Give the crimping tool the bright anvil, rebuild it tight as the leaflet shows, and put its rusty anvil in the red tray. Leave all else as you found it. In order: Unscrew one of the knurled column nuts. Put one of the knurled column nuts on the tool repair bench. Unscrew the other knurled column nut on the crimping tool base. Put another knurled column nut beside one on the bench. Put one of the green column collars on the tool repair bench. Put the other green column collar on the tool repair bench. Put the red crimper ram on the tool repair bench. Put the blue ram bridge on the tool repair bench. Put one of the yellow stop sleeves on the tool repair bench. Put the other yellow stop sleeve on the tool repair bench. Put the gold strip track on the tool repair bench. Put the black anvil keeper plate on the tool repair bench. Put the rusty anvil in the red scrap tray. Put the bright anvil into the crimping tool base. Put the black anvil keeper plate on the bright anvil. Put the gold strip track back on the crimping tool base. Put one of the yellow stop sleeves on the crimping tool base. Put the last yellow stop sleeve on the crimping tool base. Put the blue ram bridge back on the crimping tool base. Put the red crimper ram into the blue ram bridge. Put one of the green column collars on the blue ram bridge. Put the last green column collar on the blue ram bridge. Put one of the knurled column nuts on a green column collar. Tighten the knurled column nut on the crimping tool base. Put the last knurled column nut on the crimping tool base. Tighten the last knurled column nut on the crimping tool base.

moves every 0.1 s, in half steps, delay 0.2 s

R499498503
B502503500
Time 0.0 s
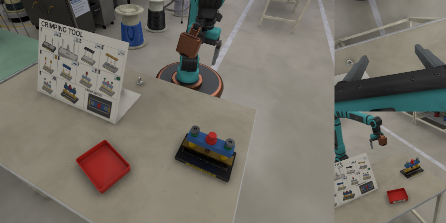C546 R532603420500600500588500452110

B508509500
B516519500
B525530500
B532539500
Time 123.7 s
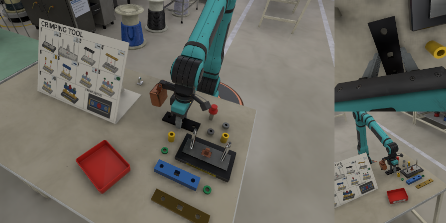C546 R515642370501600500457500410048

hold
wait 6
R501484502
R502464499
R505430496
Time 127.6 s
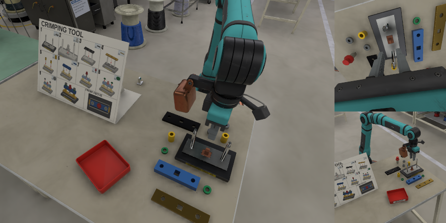C546 R534611333500600500457500410028

R500586504
R500564504
R499546503
hold
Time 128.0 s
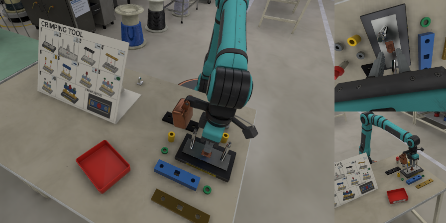C546 R534628333500600500457500410028

R499510503
hold
hold
hold
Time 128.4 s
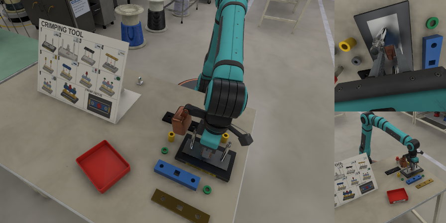C546 R534634333500600500457500410028

R501496502500500500472
hold
hold
hold
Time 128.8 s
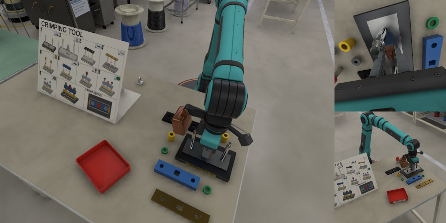C546 R534634333500600500457500410015

R499492503
R499470503
R496444500
R479430488
R458434471
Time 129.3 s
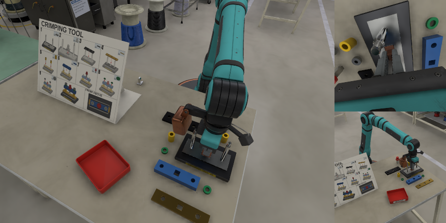C546 R534633333500600500457500410011

R428450455
R405462443
R388472442
R381478446
